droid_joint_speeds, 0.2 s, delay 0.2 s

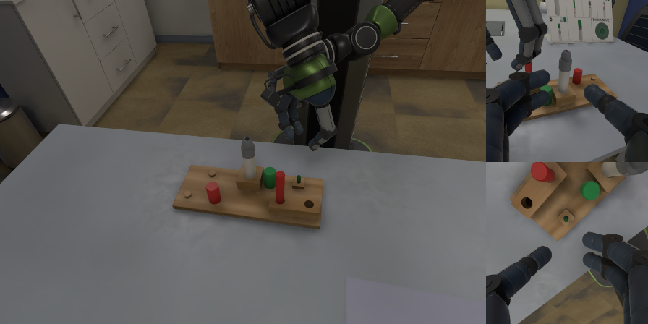R joints -28 18 75 24 -61 141, 552 77 144, 0 -1 -100, -47 -88 1, 31, tips 0 -24 145, 12 24 146, -12 23 147. L joints -34 -21 85 136 -24 -45, 448 3 149, 97 -18 -16, -18 -98 0, 34, tips 0 26 145, 12 -25 147, -12 -25 147. Torso joints 737. Base. Camera 978 182 520, -62 -34 -71, -41 91 -8

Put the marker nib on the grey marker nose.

[-0.01, 0.11, -0.51, 0.08, 0.37, -0.11, 0.76, 0.000, 0.000, 0.000, 0.000, 0.000, 0.000, 0.000, 0.000, 0.000, 0.00, 0.00, 0.00, 0.00, 0.00, 0.00, 0.73, 0.000, 0.000, 0.000, 0.000, 0.000, 0.000, 0.000, 0.000, 0.000, 0.000, 0.000, 0.000, 0.00]
